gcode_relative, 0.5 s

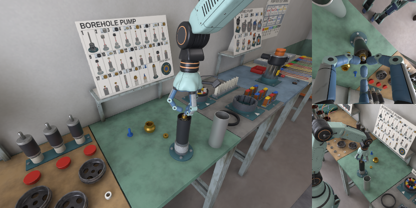R 384 -19 1011, -10 11 -99, -18 98 13, 16, tips 0 -18 132, 13 7 132, -14 7 132. Base. Camera 75 308 1336, 70 -46 -55, -57 -82 -3

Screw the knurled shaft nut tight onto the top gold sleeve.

G91 G1 X69.1 Y-35.5 Z-28.3 A-2.1 B-2.2 C21.7 S35.9
M100 (thumb) 0.0 -5.0 0.0
M100 (index) 7.2 4.2 0.1
M100 (middle) -6.3 4.5 0.3
